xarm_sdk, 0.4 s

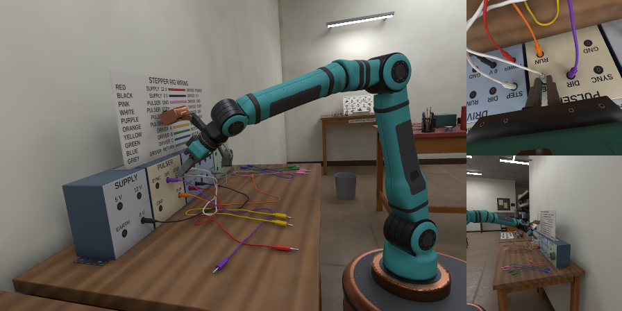R 622 579 122, 70 23 -68, -31 95 0, 11. Camera 3 1161 310, 58 -79 -18, -81 -57 -9
arm.set_servo_cartesian([622.4, 579.1, 121.6, -179.8, 47.4, -161.5])
arm.set_gripper_position(85)

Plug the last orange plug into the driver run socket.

arm.set_servo_cartesian([621.3, 579.3, 121.1, -180.2, 47.5, -161.9])
arm.set_gripper_position(170)
